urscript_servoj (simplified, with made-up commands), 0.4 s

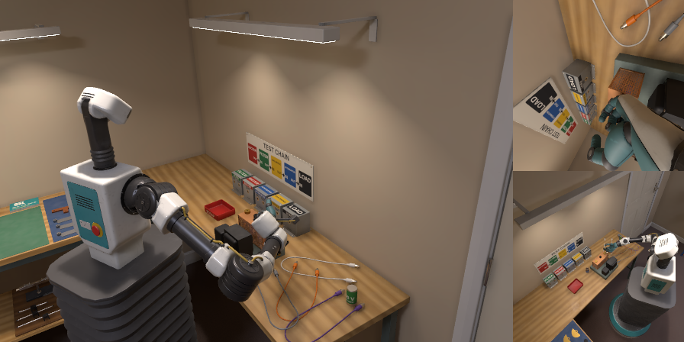R joints -18 64 109 -73 18 -54, 474 -279 228, 81 52 26, 24 10 -97, 13, tips 17 27 107, 18 67 108, 6 43 74, -10 40 66, -21 39 60. Torso joints 362. Base. Camera -679 -1017 997, 75 51 -41, 54 -84 -6
servoj([-0.3090, 1.1152, 1.8967, -1.2785, 0.3110, -0.9417])
rq_move(220)
set_thumb([0.017, 0.027, 0.107])
set_index([0.018, 0.067, 0.108])
set_middle([0.006, 0.043, 0.074])
set_ring([-0.010, 0.040, 0.066])
set_little([-0.021, 0.039, 0.060])
set_torso([0.362])
set_base([0.000, 0.000, 0.0000])

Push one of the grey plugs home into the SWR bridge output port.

servoj([-0.3696, 1.0954, 1.9116, -1.1658, 0.1962, -0.7836])
rq_move(221)
set_thumb([0.017, 0.027, 0.106])
set_little([-0.021, 0.039, 0.059])
